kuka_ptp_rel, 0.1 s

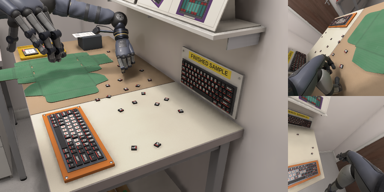R joints 110 13 -81 96 -106 97 -99, 516 35 313, 0 0 -100, 100 0 0, 96, tips 15 -12 123, 21 106 124, 4 106 125, -13 107 122, -28 104 102. L joints 72 80 -89 55 136 -72 -101, 457 601 29, 8 4 -100, -46 89 0, 15, tips 17 -26 106, 17 -68 108, 6 -44 74, -10 -40 66, -21 -39 60. Torso joints 680. Base. Camera 891 -382 485, -29 83 -47, 95 32 0

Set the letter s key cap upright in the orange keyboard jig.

R: PTP_REL {A1 -0.06, A2 0.02, A3 -0.04, A4 0.03, A5 -0.05, A6 -0.05, A7 0.02}
L: PTP_REL {A1 0.25, A2 -1.30, A3 -1.13, A4 -3.51, A5 0.44, A6 4.63, A7 5.95}
L: GRIP(14.5)
